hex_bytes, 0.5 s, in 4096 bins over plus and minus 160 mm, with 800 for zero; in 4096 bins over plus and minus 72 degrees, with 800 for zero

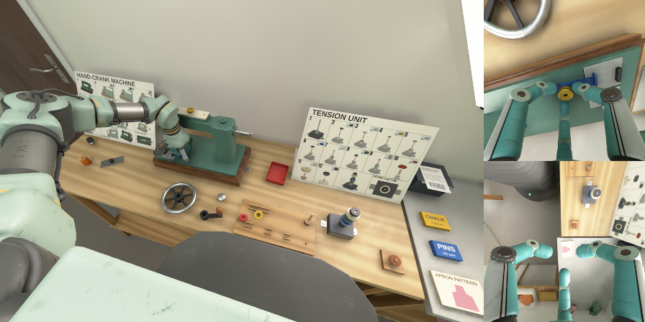R 411 292 97, 0 100 0, 72 0 69, 40, tips 0 -28 133, 24 14 133, -24 14 133. L -244 604 532, 2 99 11, -100 1 5, 30, tips 0 23 146, 18 -12 146, -21 -12 147. Base. Head 16 51. Camera 689, 0 77 63, 100 0 0

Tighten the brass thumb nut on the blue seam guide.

800800800800800800B768008008008008008008008008007FE8027FA8057FB6EEDEC8007AC8047B9835801834820800800800800800800
